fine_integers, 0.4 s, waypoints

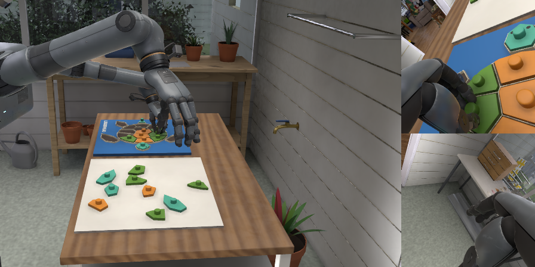R 739 -431 1230, 0 0 -100, 69 -72 0, 96, tips 17 -13 122, 29 106 123, 6 107 125, -18 107 121. L 502 589 843, 2 -2 -100, -76 65 -3, 14, tips 16 -30 123, 25 -62 125, 6 -60 124, -14 -43 57. Base. Camera 871 -1325 1560, -8 93 -35, 99 10 4
73927,-43092,122999,29125,11767,-64,9600,1687,-1270,12194,2906,10599,12349,560,10702,12460,-1797,10682,12107,50248,58907,84253,-13086,28438,-421,1354,1598,-3048,12301,2481,-6151,12490,560,-5953,12442,-1357,-4301,5662,0,0,0

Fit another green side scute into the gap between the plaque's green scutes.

73945,-43071,123006,29127,11768,-63,9600,1682,-1267,12195,2905,10593,12351,560,10697,12462,-1797,10676,12109,50215,58913,85313,-13028,28480,-429,3539,1645,-1900,12296,2601,-7308,12487,560,-7254,12441,-1357,-4201,6112,-4,1,5
